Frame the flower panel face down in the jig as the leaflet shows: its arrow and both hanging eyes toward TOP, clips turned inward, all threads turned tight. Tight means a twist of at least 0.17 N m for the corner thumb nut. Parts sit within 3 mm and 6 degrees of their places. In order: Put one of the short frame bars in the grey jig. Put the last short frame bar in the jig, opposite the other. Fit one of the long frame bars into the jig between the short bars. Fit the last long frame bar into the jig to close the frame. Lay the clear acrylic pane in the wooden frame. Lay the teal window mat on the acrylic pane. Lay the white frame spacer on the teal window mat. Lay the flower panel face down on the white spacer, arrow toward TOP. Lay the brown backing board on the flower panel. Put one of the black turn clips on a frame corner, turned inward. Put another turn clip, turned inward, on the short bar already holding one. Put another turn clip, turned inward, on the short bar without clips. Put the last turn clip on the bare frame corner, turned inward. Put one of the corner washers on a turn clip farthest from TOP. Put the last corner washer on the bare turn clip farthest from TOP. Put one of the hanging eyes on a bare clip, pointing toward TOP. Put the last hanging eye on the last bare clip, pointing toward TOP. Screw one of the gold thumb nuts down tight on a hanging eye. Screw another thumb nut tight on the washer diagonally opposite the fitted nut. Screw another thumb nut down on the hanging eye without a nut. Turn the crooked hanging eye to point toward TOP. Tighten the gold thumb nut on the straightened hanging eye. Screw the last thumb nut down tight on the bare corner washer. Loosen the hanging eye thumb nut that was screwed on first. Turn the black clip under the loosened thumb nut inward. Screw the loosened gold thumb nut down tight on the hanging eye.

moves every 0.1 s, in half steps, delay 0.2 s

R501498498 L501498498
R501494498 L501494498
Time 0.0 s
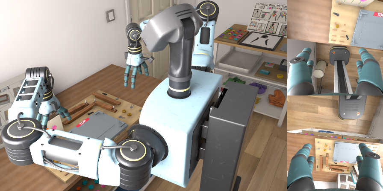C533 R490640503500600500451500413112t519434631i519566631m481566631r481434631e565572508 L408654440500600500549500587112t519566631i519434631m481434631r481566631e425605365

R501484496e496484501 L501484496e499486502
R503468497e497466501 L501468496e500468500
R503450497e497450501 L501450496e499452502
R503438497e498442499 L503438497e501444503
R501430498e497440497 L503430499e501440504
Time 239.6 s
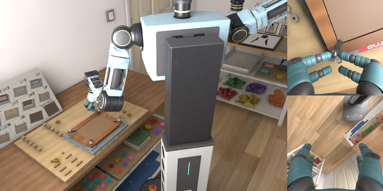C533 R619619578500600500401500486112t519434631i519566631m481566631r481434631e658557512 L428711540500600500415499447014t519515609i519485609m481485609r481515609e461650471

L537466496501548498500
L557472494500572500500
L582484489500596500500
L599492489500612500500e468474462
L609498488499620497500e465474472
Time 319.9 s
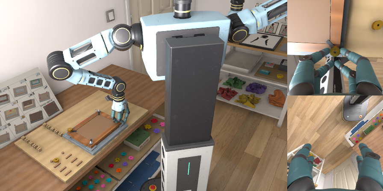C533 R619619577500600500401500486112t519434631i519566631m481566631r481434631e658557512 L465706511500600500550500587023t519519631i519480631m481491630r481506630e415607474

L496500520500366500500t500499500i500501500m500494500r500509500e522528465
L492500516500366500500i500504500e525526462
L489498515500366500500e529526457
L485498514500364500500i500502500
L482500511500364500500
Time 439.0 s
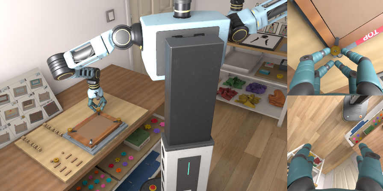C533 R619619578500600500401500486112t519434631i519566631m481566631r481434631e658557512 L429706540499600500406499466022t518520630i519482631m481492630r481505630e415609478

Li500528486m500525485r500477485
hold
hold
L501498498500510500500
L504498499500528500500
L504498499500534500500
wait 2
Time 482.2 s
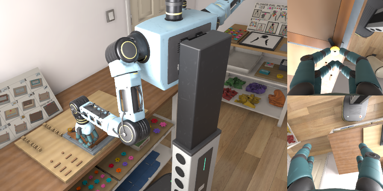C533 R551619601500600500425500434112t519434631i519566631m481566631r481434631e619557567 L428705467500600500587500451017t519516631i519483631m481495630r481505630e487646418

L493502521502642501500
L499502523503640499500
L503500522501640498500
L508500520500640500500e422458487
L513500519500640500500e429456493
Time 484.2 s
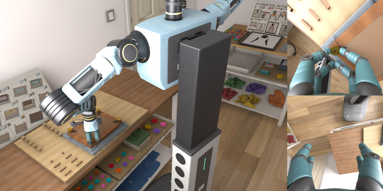C533 R551619601500600500425500434112t519434631i519566631m481566631r481434631e619557567 L435706472499600500486500599017t519516631i519483630m481495630r481505630e433610408

L500502500501496498500t499488495i500519492m500517491r500483491
L500502500501486498500t500496499i500507498m500506498r500494498
L498502506500450500500t500501500i500499500m500499500r500501500
L494502511500410500500t500503500i500497500m500497500r500503500
L491502516500380500500t500505500i500495500m500495500r500505500e529542495
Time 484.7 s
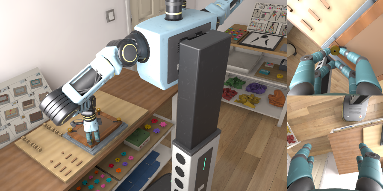C533 R551619601500600500425500434112t519434631i519566631m481566631r481434631e619557567 L435706472500600500482500598018t519517631i519482631m481494631r481506630e433610408

L486502516500366500500t500508500i500492500m500486500r500514500e535548495
L483500513500362500500t500506500i500491500m500486500e540548494
L482500509500362500500t500501500i500498500m500489500r500511500e539544496
L480500504500362500500t500498500i500502500e544544496
L479500499499362502500i500504500e547544497
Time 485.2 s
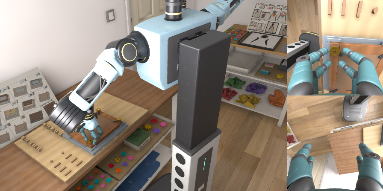C533 R551619601500600500424500434112t519434631i519566631m481566631r481434631e619557567 L432706476501600500411501546036t519526631i519473631m481481631r481519631e439618407

L478500495499362502500e552544496
L480500491499362502500e558544498
L483500488500362500500e563546500
L487500483500362500500e568546504
L490500480500362500500e573546508
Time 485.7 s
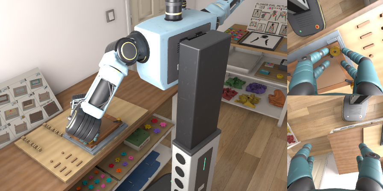C533 R551619601500600500425500434112t519434631i519566631m481566631r481434631e619557567 L428706475500600500416500446030t519523631i519477631m481478631r481523631e449627406

L493500477499362502500
L497500478499362502500
L501502477497362501500
L507502479498362499500
L511500478500362500500t500495500i500504500m500504500r500496500
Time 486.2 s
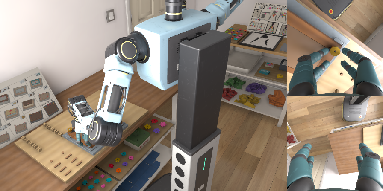C533 R551619601500600500424500434112t519434631i519566631m481566631r481434631e619557567 L426706471500600501506501400030t519523631i519477631m481478631r481523631e465637408

L515500482499362502500e595536551
L518500485499362502500t500495500i500504500m500504500r500496500
L520502490497362501500t500495500i500504500m500504500r500496500
L521500494499362502500t500495500i500504500m500504500r500496500
L522500499500362500500t499500500i500499500m500504501r500496501
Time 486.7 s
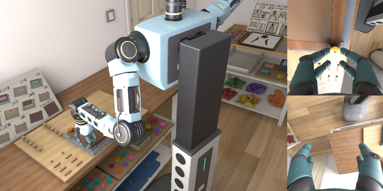C533 R551619601500600500425500434112t519434631i519566631m481566631r481434631e619557567 L428706467500600501590500456022t519519631i519481631m481481631r481519631e485645417

L520500503500362500500m500504500r500496500
L520502509498362499500t500500499m500505500r500496500e558508580
L517502512497370501500i500501500m500505500r500495500e534502549
L509500509497408501500m500505500r500495500e515500518
Lm500505500r500495500
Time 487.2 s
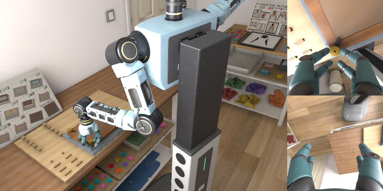C533 R551619601500600500425500434112t519434631i519566631m481566631r481434631e619557567 L433706467501600500583499556023t518519631i519480631m481487631r481513631e502649435

L500500500m500505500r500495500
Lm500505500r500495500
Lt500497499i500505498m500503498r500497498
Lt500492497i500513495m500510494r500490494
Lm500511494r500490494
Li500512496r500490495
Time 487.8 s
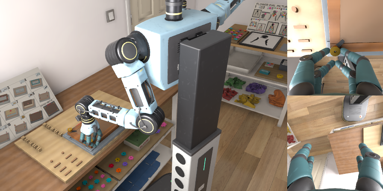C533 R551619601500600500424500434112t519434631i519566631m481566631r481434631e619557567 L434706468500600500563500578022t519519631i519480631m481493631r481507631e504649437

L499498497t500492497i500512496
hold
hold
L492500493500546500500t500491497i500515495m500512494r500488494
L487500489502594501500t500489496i500517493m500515492r500485492
L481500487502628501500t500488496i500519493m500517491r500483491
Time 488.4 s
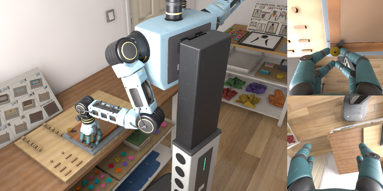C533 R551619601500600500425500434112t519434631i519566631m481566631r481434631e619557567 L434706468500600500563500577019t518517630i519482630m481495630r481506630e504649437

L478500489502638501500t500486494i500521491m500519489r500481489
L477500494500640500500t500484494i500523490m500521488r500479488
L477498499501642498500i500524489m500521487r500478487
L478498503501640498500
L480500508501640498500
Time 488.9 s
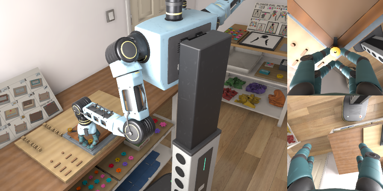C533 R551619601500600500425500434112t519434631i519566631m481566631r481434631e619557567 L431707467499600500600501504017t519517630i519483630m481495630r481506630e491646420

L483500513501640498500
L486500516501642498500
L490498518501642498500
L496498520503640499500
L500500519503640499500
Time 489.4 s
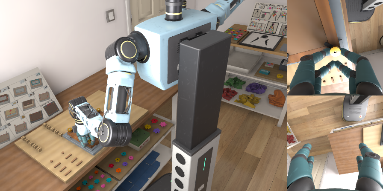C533 R551619601500600500425500434112t519434631i519566631m481566631r481434631e619557567 L426707469500600499552500415017t519517630i519483630m481495630r481505630e471639408

L504500520500640500500
L509498518500640500500
L514498515500640500500
L517500512501640498500e441458506
L520500509501640498500e449462508
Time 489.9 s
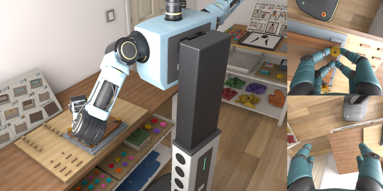C533 R551619601500600500424500434112t519434631i519566631m481566631r481434631e619557567 L426707474499600500451499413017t519517630i519483630m481495630r481505630e452628406

L522500505501640498500e455464508
L523500499501640498500e457464509
L523500495500638500500e462464506
L522500490500638500500e466464506
L520500485500638500500e471464505
